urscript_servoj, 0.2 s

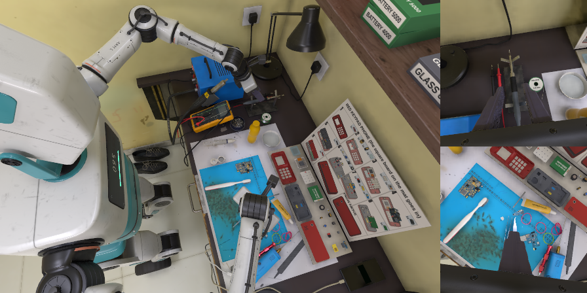R joints 92 44 -92 106 83 -76 33, 504 -152 119, 22 13 -97, 51 -86 1, 0. L joints 104 44 -119 80 82 -49 43, 673 309 118, 52 1 -85, 1 -100 0, 40. Torso joints 305. Base. Camera 333 -268 898, 13 43 -89, 97 -26 2
servoj([1.6052, 0.7623, -1.6090, 1.8488, 1.4465, -1.3310, 0.5689]) # right
rq_move(255) # right
servoj([1.8224, 0.7607, -2.0687, 1.3907, 1.4383, -0.8533, 0.7485]) # left
rq_move(175) # left
set_torso([0.305])
set_base([0.000, 0.000, 0.0000])

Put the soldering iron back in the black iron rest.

servoj([1.6049, 0.7628, -1.6086, 1.8481, 1.4478, -1.3304, 0.5673]) # right
rq_move(254) # right
servoj([1.7946, 0.7481, -2.0670, 1.3643, 1.4226, -0.8243, 0.7516]) # left
